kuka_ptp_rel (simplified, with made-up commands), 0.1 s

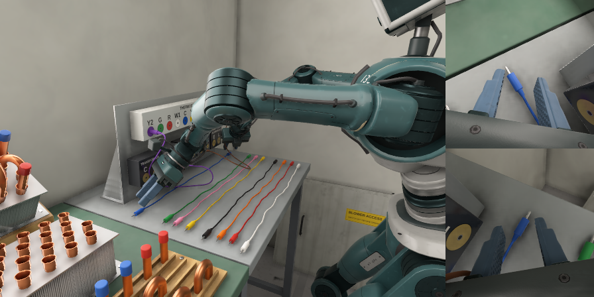R joints 97 24 -125 81 -123 76 -61, 612 -261 895, 46 -54 -71, -76 -65 0, 38. L joints 97 27 -125 81 -124 74 -63, 617 287 895, 46 54 -71, 76 -65 -1, 37. Torso joints 393. Base. Camera 118 815 1253, 42 -86 -30, -89 -45 2

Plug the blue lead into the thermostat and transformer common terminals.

R: PTP_REL {A1 -0.79, A2 -0.16, A3 -0.17, A4 -1.25, A5 -0.33, A6 -0.87, A7 -0.28}
L: PTP_REL {A1 -0.72, A2 -0.02, A3 -0.24, A4 -0.53, A5 -0.67, A6 -0.97, A7 -0.01}
